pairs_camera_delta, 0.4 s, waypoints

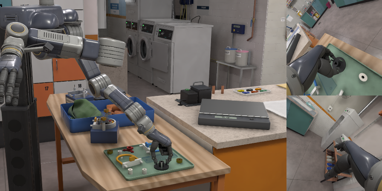R -364 14 1007, -1 100 -9, 14 -9 -99, 96, tips 15 -12 123, 21 106 124, 4 106 125, -13 107 122, -28 104 102. L 78 276 1552, -1 97 26, -100 -1 1, 20, tips 15 -23 124, 16 -72 125, 6 -43 74, -10 -40 67, -22 -39 59. Base. Camera 699, 1 -97 -26

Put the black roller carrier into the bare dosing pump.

R: position x=+0 y=+0 z=+0 | L: position x=+0 y=+7 z=+2 rotation rx=-0.1 ry=+0.0 rz=-0.1 grip=-3 thumb thumb_x=+0 thumb_y=-3 thumb_z=+0 index index_x=-1 index_y=+2 index_z=+0 middle middle_x=+0 middle_y=+0 middle_z=+0 ring ring_x=+0 ring_y=+0 ring_z=+0 little little_x=+0 little_y=+0 little_z=+0 | base forward=+0 left=+0 turn_left=+0.0
